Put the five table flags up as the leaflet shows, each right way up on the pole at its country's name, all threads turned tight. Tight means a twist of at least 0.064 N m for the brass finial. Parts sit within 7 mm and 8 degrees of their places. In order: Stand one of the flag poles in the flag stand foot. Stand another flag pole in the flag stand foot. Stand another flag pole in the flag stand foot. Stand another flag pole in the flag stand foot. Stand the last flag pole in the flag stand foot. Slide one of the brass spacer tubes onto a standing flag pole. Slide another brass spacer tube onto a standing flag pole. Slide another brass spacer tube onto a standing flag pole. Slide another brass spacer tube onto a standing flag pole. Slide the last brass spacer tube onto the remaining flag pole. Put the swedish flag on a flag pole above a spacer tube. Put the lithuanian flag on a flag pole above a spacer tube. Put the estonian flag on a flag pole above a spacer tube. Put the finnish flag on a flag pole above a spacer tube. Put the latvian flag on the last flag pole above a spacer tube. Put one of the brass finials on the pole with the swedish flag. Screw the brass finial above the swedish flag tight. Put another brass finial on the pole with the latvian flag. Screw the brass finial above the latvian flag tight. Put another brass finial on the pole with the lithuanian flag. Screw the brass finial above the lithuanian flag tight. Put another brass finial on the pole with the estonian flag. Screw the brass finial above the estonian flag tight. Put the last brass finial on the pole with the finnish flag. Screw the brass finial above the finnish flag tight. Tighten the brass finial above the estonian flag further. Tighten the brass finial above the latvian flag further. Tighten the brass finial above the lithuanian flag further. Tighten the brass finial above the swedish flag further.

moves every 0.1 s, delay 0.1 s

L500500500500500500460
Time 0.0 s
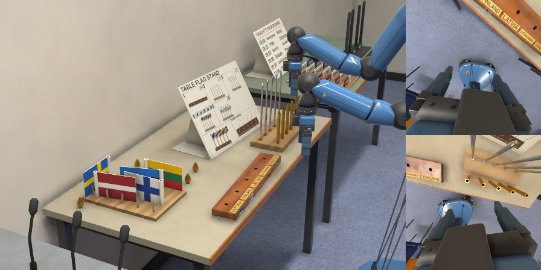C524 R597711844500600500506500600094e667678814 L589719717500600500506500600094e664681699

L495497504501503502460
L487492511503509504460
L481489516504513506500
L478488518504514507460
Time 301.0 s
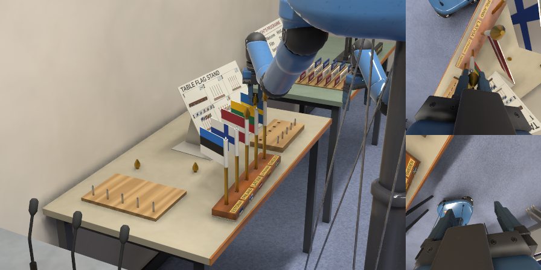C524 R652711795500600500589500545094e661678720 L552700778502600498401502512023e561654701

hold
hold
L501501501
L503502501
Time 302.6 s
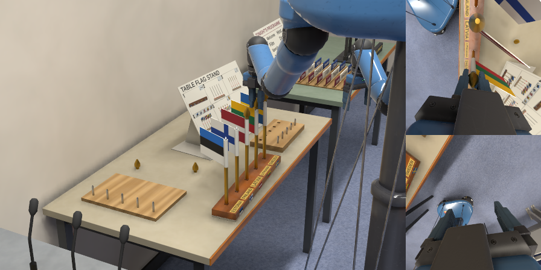C524 R652711795500600500589500545094e661678720 L553704779501600497421503562023e562654701

L500499500501554499500
L500499500501554499500
L500499500501555499500
L500499500501555499500
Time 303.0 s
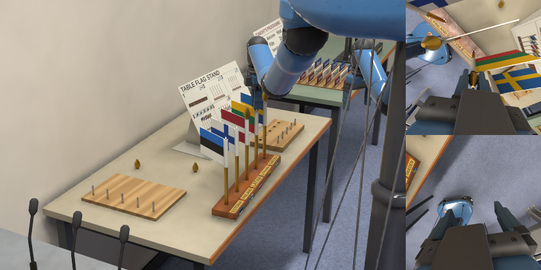C524 R652711795500600500589500545094e661678720 L553704779501600498493502600023e562654701

L500499501501555499500
L500499501501555499500
L500499500501555499500
L500499500501555499500
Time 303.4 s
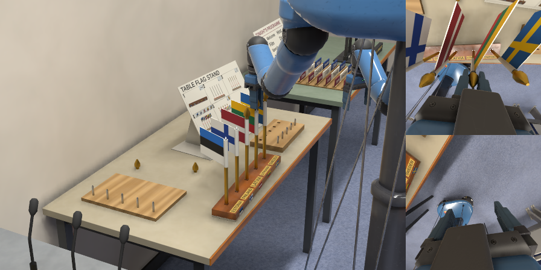C524 R652711795500600500589500545094e661678720 L553704779501600498569501572023e562654701

L500499500501554499500
L501499500501555499500
L501499499501555499500
L500499499501555499500
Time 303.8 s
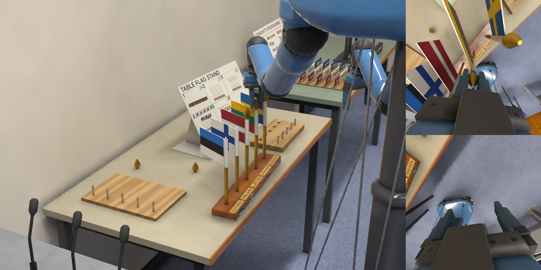C524 R652711795500600500589500545094e661678720 L553704779502600498600498497023e562654701

L500499499501555499500
L500500499501554499500
L500500500501555499500
L500499500501555499500
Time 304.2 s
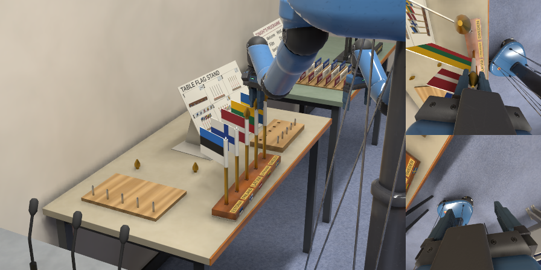C524 R652711795500600500589500545094e661678720 L554704779502600498565497424023e562654701

L500499499501554499500
L500499499501555499500
L500500499501555499500
L500500499501555499500
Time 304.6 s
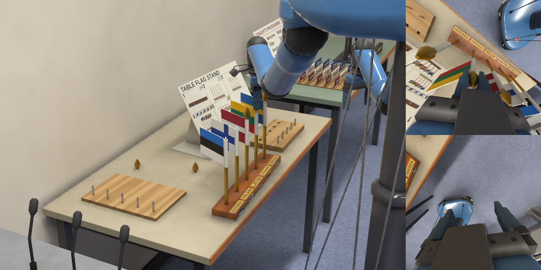C524 R652711795500600500589500545094e661678720 L554704779502600498487498401023e562654701

L500499499501555499500
L500499500501554499500
L499499500501551499500
L499499500500532499500
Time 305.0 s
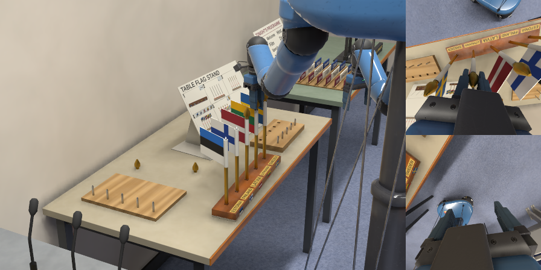C524 R652711795500600500589500545094e661678720 L554704778502600497418500443023e562654701

L500499500500511500500
hold
hold
L500499499500500500523
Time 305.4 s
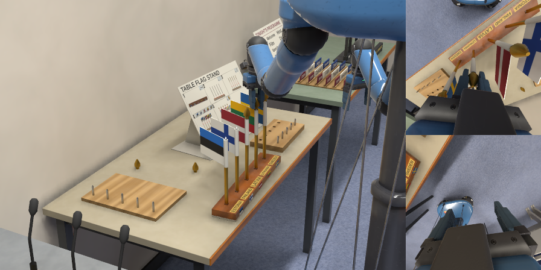C524 R652711795500600500589500545094e661678720 L553704779502600497405501468023e562654701

hold
hold
hold
hold
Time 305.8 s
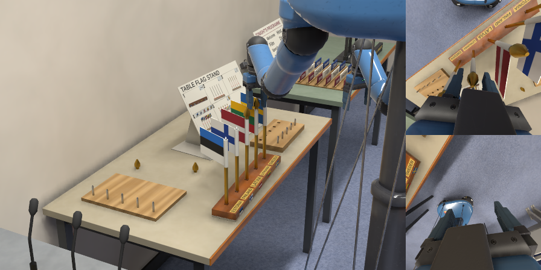C524 R652711795500600500589500545094e661678720 L553704778502600497405501468046e562654701

hold
L500500500500496500500
L500500500500477501500
L500500500500456501500
L500500500500447501500
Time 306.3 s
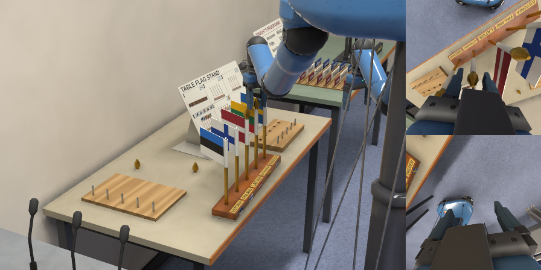C524 R652711795500600500589500545094e661678720 L553704779502600497411500454046e562654701

L500499500499445502500
L500499500499445502500
L500500500499445501500
L500500499499445501500
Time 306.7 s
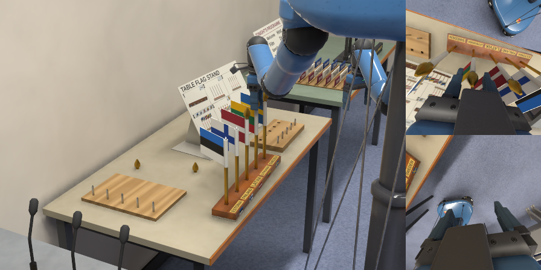C524 R652711795500600500589500545094e661678720 L553704779501600498473498404046e562654701

L500499500499445501500
L500500500499446501500
L500500500499445502500
L500500499499445502500
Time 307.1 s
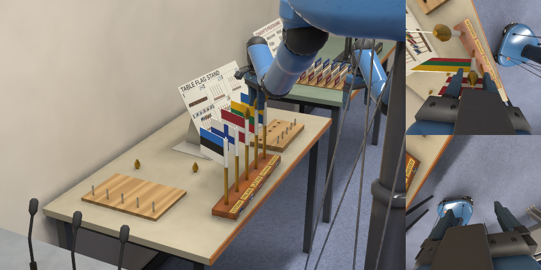C524 R652711795500600500589500545094e661678720 L553704779502600498553497415046e561654701

L500499499500445501500
L500499499500445501500
L500500500499445501500
L500500500499445501500
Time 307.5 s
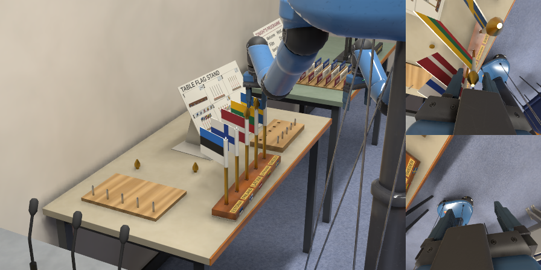C524 R652711795500600500589500545094e661678720 L553704778501600498599498483046e562655701

L500499500499445501500
L500499500499445501500
L500500500499445501500
L500500500499445501500
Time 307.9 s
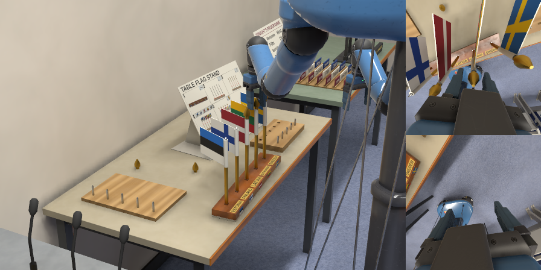C524 R652711795500600500589500545094e661678720 L553704779502600498579500562046e562654701

L500499500499445501500
L500499499499445502500
L500500499499445502500
L500500500500446501500
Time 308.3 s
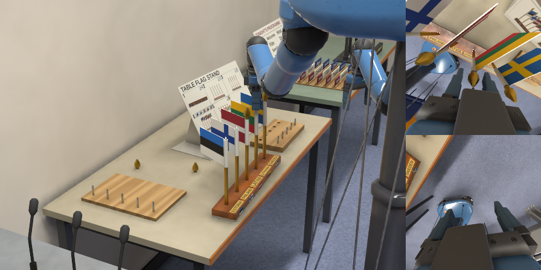C524 R652711795500600500589500545094e661678720 L553704779501600497506503600046e562654701

L500500500500445501500
L500500499499445501500
L500500500499445501500
L500499500499445501500
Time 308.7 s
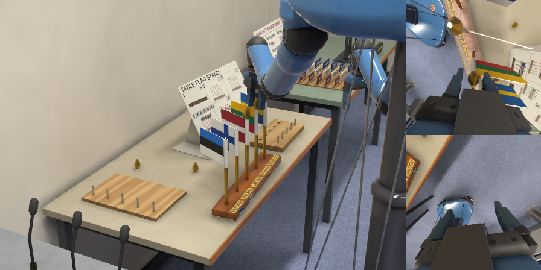C524 R652711795500600500589500545094e661678720 L553704778502600498430503572046e562654701

L500499500499449501460
L500499500500469501460
L500500500500489501460
hold
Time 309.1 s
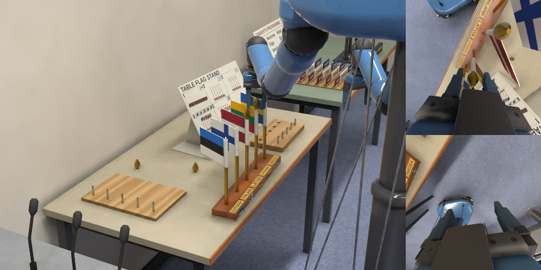C524 R652711795500600500589500545094e661678720 L553704779502600498401502511046e561654701

L500499499500500500460
hold
L500499500500504500500
L501499500500524499500
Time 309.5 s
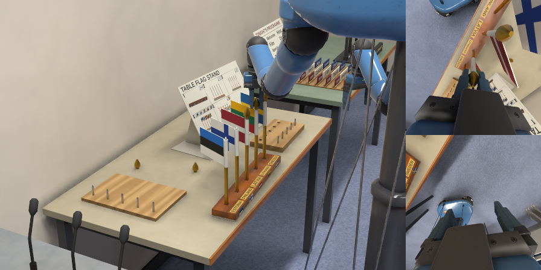C524 R652711795500600500589500545094e661678720 L553704779501600498400502509023e562654701

L501500500501544499500
L500500499501553499500
L500499499501555499500
L500500500501555499500
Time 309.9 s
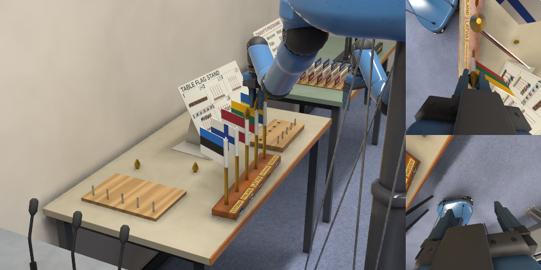C524 R652711795500600500589500545094e661678720 L553704779501600498421502561023e562654701

L500500500500555499500
L500499500500555499500
L500499500501555499500
L500499500501555499500
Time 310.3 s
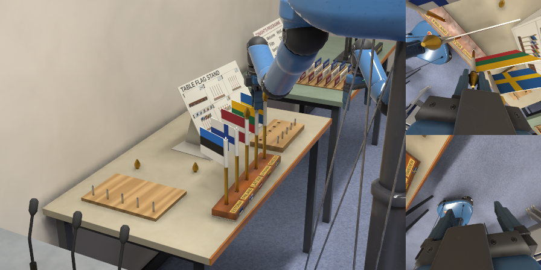C524 R652711795500600500589500545094e661678720 L554704779501600498492502600023e562654701

L500500499501555499500
L500499499501555499500
L499499500501555499500
L499500500501555499500
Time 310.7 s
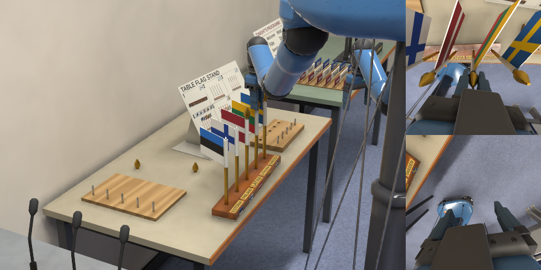C524 R652711795500600500589500545094e661678720 L554704778501600498569500573023e562655701

L500500500501555499500
L500499500501555499500
L500500500501555499500
L500500500501555499500
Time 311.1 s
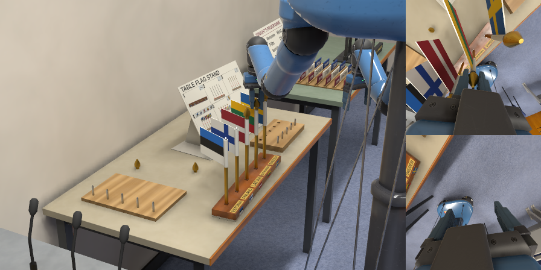C524 R652711795500600500589500545094e661678720 L553705779502600498600498498023e562654701

L500499500501555499500
L500499500501555499500
L500500500501555499500
L500500499501555499500
